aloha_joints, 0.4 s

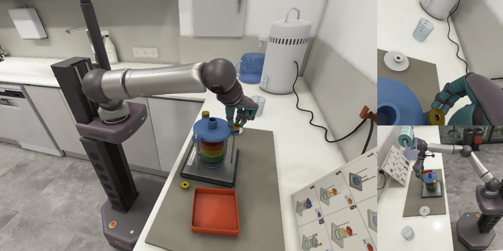R joints 48 60 76 50 -24 80 -61, 654 -102 207, 1 3 -100, 46 89 3, 21, tips 15 28 124, 24 64 126, 6 64 125, -10 41 57, -21 41 52. Torso joints 726. Base. Camera 689 -626 567, -29 76 -57, 94 33 -5
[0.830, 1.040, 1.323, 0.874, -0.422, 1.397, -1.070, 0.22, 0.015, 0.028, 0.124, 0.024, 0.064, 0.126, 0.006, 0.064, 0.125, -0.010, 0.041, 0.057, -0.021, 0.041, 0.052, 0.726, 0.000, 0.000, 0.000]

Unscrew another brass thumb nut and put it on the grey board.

[0.809, 1.020, 1.324, 0.825, -0.414, 1.439, -1.061, 0.06, 0.015, 0.038, 0.122, 0.023, 0.058, 0.124, 0.006, 0.060, 0.124, -0.011, 0.043, 0.056, -0.021, 0.041, 0.051, 0.726, 0.000, 0.000, 0.000]
